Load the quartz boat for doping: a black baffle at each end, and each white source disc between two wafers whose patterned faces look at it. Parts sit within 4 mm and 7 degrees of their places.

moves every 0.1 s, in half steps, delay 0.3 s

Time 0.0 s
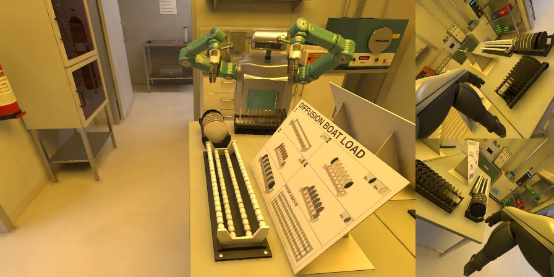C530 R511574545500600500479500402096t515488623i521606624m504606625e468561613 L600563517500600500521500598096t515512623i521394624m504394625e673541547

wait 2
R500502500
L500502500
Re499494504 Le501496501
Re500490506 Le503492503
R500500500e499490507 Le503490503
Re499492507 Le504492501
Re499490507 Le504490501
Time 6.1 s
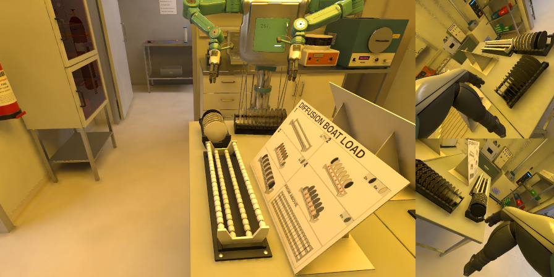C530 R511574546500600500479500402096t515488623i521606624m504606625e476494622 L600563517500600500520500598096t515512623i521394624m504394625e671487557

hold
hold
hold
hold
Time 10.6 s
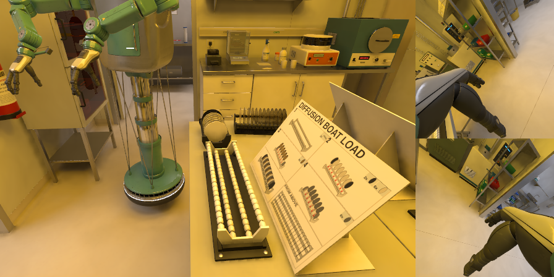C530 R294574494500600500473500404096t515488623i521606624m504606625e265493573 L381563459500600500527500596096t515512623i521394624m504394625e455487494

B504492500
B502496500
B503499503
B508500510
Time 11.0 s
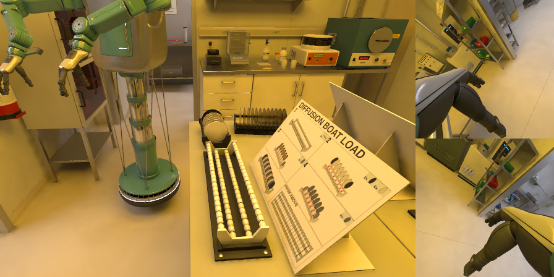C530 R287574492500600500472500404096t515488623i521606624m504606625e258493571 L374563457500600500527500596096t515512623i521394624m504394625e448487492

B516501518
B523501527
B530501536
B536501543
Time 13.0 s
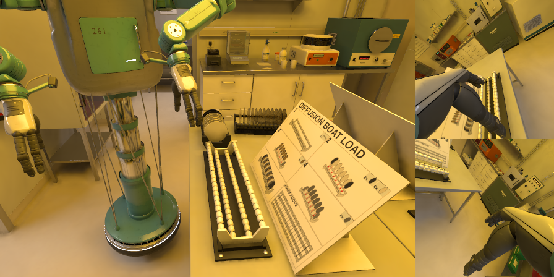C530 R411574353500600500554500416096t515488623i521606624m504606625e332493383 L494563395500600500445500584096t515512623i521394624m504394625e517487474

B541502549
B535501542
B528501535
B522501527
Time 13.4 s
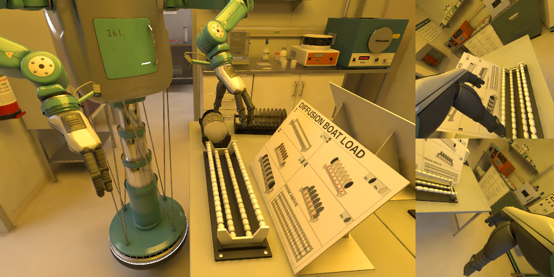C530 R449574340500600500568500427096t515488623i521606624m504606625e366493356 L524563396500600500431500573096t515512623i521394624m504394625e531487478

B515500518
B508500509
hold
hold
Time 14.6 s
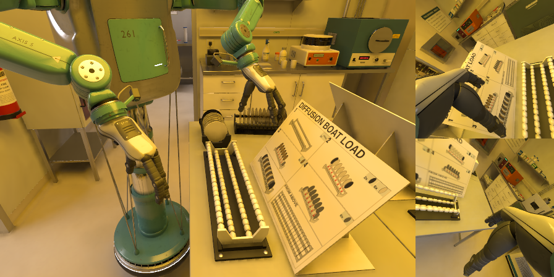C530 R469574337500600500575500434096t515488623i521606624m504606625e385493344 L538563399500600500425500566096t515512623i521394624m504394625e539487481

Le500570523
L500500500e495570520
Le490570516
Le486568514
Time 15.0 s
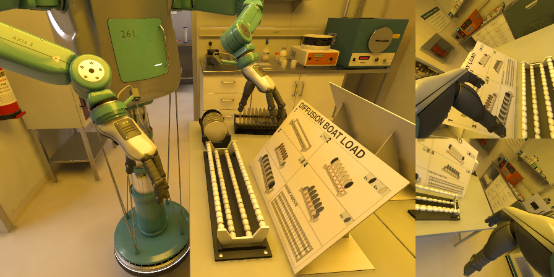C530 R469574337500600500575500434096t515488623i521606624m504606625e385493344 L538563399500600500425500566096t515512623i521394624m504394625e539497485

Le480568512
Le475566509
Le470566505
Le466564500
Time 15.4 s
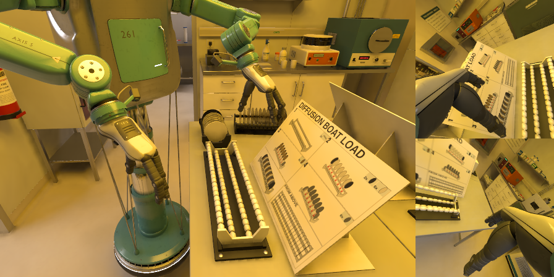C530 R469574336500600500575500434096t515488623i521606624m504606625e385493344 L538563399500600500425500566096t515512623i521394624m504394625e536511488

Le462562499
Le458560495
L500500500e452558492
Le448556488
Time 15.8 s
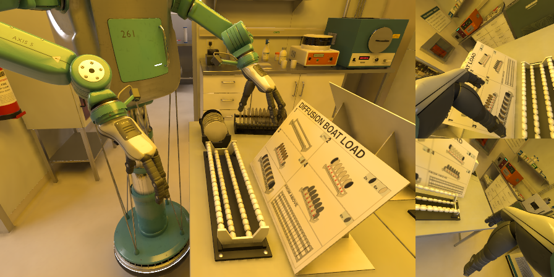C530 R469574337500600500575500434096t515488623i521606624m504606625e385493344 L538563399499600500425500566096t515512623i521394624m504394625e529525488

Le443550484
Le459534488
hold
hold
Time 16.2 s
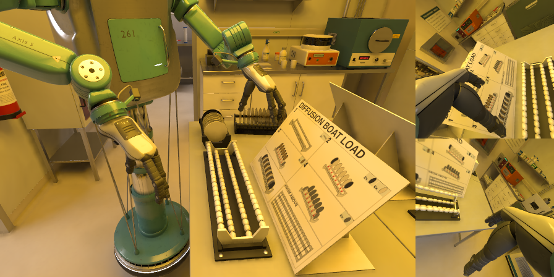C530 R469574337500600500575500434096t515488623i521606624m504606625e385493344 L538563399499600500425500566096t515512623i521394624m504394625e518537485

hold
hold
L503500506497502500500t500498501i500502501m500503500
L506502514494504500500t500492501i500508501m500508500
L512506528492508500500t500489501i500511501m500512500
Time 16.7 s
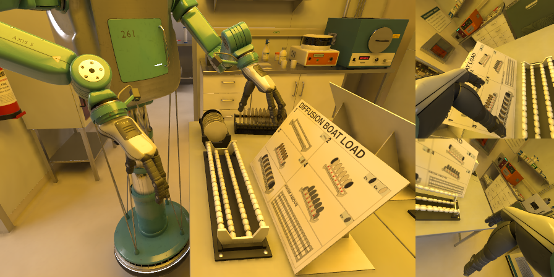C530 R469574337500600500575500434096t515488623i521606624m504606625e385493344 L538563399500600500425500566096t515512623i521394624m504394625e516539485

L515510542487512502500t500488500i500513500m500512500
L520512559482518504500t500488500i500511500m500512500
L526516573477522506500t500488500i500511500m500512500
L528518583473522507500t500486500i500512500m500512500
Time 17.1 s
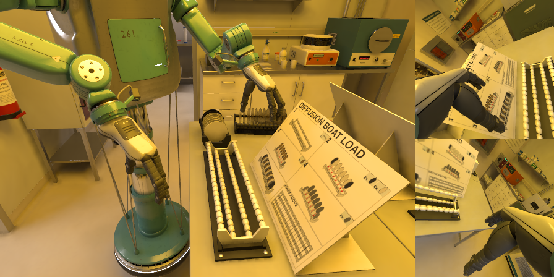C530 R469574336500600500575500434096t515488623i521606624m504606625e385493344 L540563403500600495428503569084t515503624i521404626m504403625e517541494

L525520589473522507500t500487500i500511500m500512500
L522522592475522509500t500489500i500512500m500512500
L519524595476522510500t500491500i500512500m500512500
L514526597477520512500t500491500i500512500m500512500
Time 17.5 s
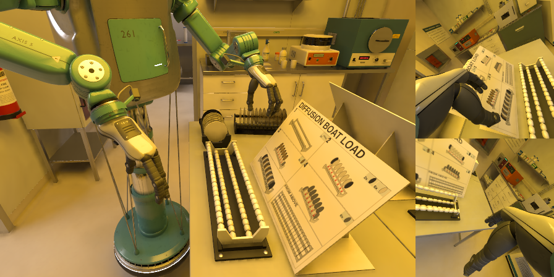C530 R469574337500600500575500434096t515488623i521606624m504606625e385493344 L545567419494597478440514578054t515488624i521419625m504418625e517542521

L508526597478518514500t500491500i500513500m500512500
L502526598480516514500t500490500i500506500m500508500e485450581
L498526596482514513500t500490500i500506500m500506500e465480561
L487528593482514513500t500499499i500503499m500502499
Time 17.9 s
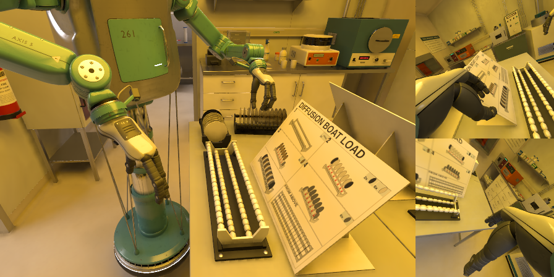C530 R469574337500600500575500434096t515488623i521606624m504606625e385493344 L547572440482591463451524584027t515476624i521434626m504433626e516530546

L477528592483514511500t500496498i500507498m500504499
L468526589486514511500t500499500i500501500m500501500
L460528587487512513500t500496500i500502500m500501500
L451528581490512513500t500494499i500503499m500501499
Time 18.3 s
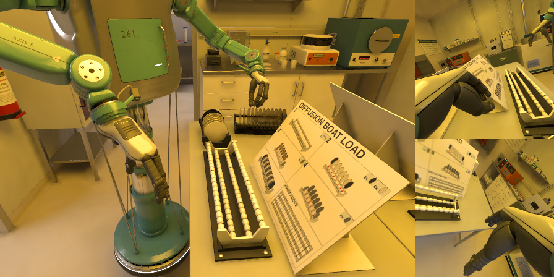C530 R469574337500600500575500434096t515488623i521606624m504606625e385493344 L546577460470583453457532585012t515468624i521441625m504440625e506529558

L446526578492510511500t500500501i500499500m500500501
L439526574493510510500t500501500i500499500m500500501e448500525
L434528567493508510500t500498499i500501500m500501500e452496523
L440530550496506507500t500500501i500498501m500500499
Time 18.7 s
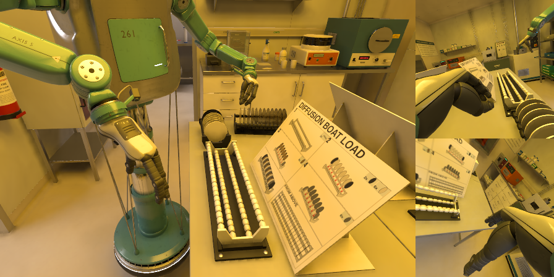C530 R469574337500600500575500434096t515488623i521606624m504606625e385493344 L537583479460576449461536585004t516463623i521445624m504442624e494531564

L451530533496504504500t500501501i500498501m500499500
L468524516
L482518504
L492510500501502501500
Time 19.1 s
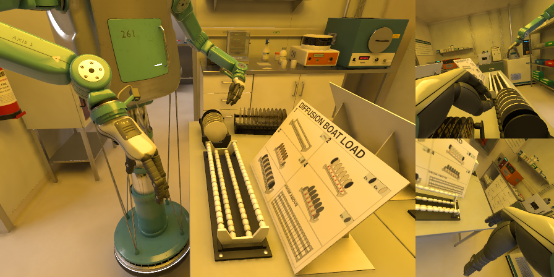C530 R469574337500600500575500434096t515488623i521606624m504606625e385493344 L524589492455572448463538585005t515464624i521443625m504443625e484531567

hold
hold
L492510500
L484520499
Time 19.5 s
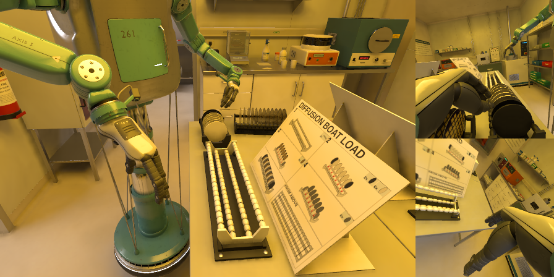C530 R469574337500600500575500434096t515488623i521606624m504606625e385493344 L520592493453571448464538585008t515465625i521442626m504441625e483532567

L479524499
L479526499
L482528499
L483526497
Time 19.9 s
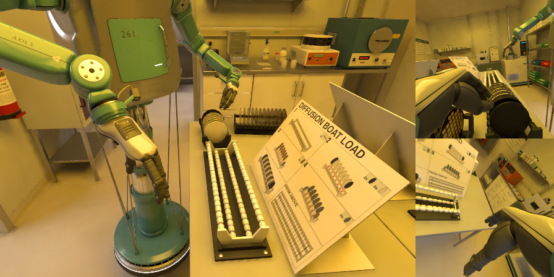C530 R469574337500600500575500434096t515488623i521606624m504606625e385493344 L518595493453571448464538585008t515465625i521442626m504441625e481534566

L486518497
L492512500
L494508500
hold
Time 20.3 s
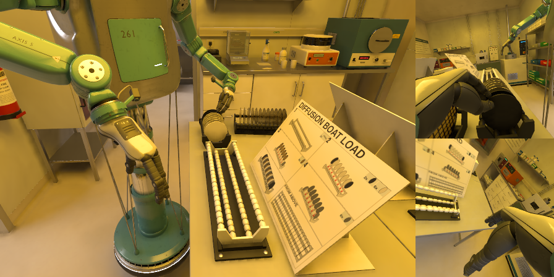C530 R469574337500600500575500434096t515488623i521606624m504606625e385493344 L514600493453571448464538585008t515465625i521442626m504442625e479536564

hold
hold
Lt500494500i500506500m500504501
hold
Lt500494500i500507500m500502501
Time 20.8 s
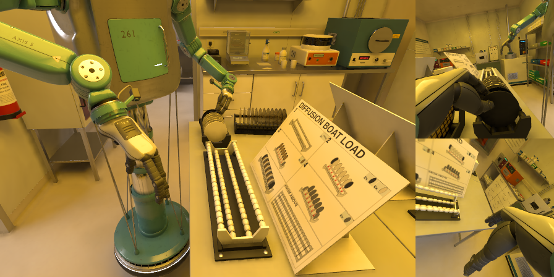C530 R469574337500600500575500434096t515488623i521606624m504606625e385493344 L513601493453571448463538585007t515465625i521442626m504443625e478537564

Lt500497499i500503499m500501499
Lt500493497i499505497m500502498
Lt501489496i499509496m500503498
L500500500506504500500t501488496
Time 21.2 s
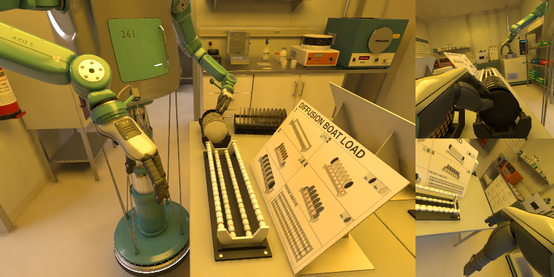C530 R469574337500600500575500434096t515488623i521606624m504606625e385493344 L513601493453571448464538585002t515462625i522444627m504445626e478537564

L501496496518512501500t501489496
L501492493525520503500
L501492493528522503500e564462512
L501490493528520503500
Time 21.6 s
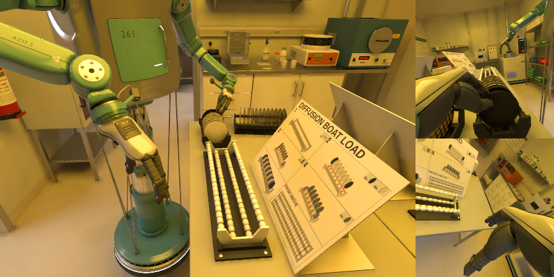C530 R469574337500600500575500434096t515488623i521606624m504606625e385493344 L513601492451574454467532589000t515461624i521447626m504446625e481535565

L500488492528520503500
L500480494523516503500
L500466497
L500446500
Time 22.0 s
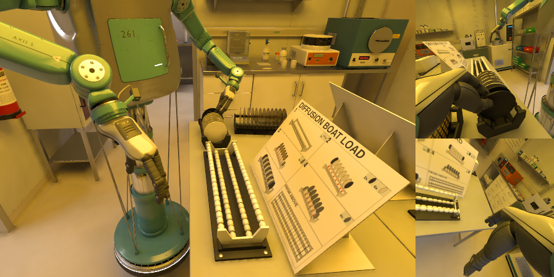C530 R469574337500600500575500434096t515488623i521606624m504606625e385493344 L513599492444580480481512598000t515461624i521447625m504446625e495527566

L501424501
L501410499500502503500
L503402491499502504500
L508416474499500513500e528460503
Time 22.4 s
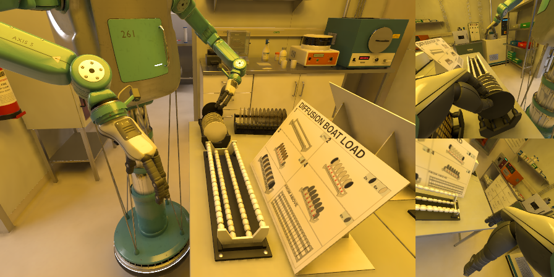C530 R469574337500600500575500434096t515488623i521606624m504606625e385493344 L513588492443581485484507599000t515461624i521447625m504446625e499518570

L515446450497500525500
L520470433497500528500
L522488426497500523500e536556446
L518498425497500517500e519578440
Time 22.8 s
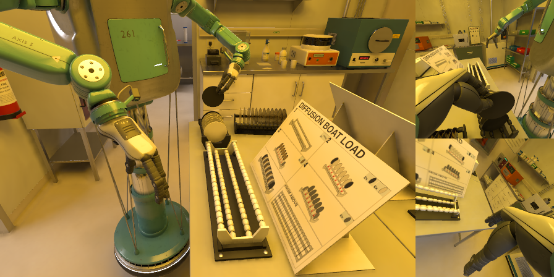C530 R469574337500600500575500434096t515488623i521606624m504606625e385493344 L514571486435575485485506599000t515461624i521447625m504446625e506510570

L513500412499500510500e520570433
L512500402499500499500e526556428
L512500397500500486500
L506500400501500473500
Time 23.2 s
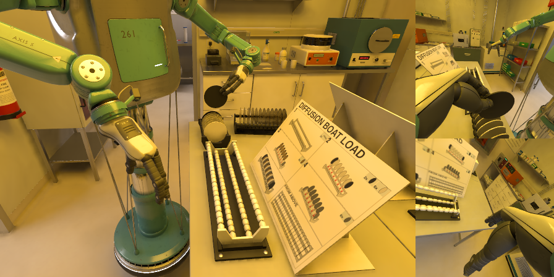C530 R469574337500600500575500434096t515488623i521606624m504606625e385493344 L518569469426565485484505599000t515461624i521447625m504446625e513523557

L499500409502500466500
L496504424502500463500
L495510436501500462500
L492516445500500463500
